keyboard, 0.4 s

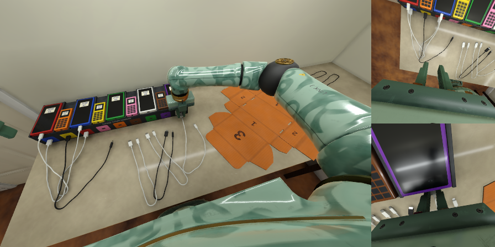R -22 473 373, 0 100 2, 96 -1 27, 15. L -402 232 130, 0 100 1, 96 0 28, 25. Base. Camera 1267, 0 83 56, 100 0 0

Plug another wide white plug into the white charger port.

R> a2 w5 x7
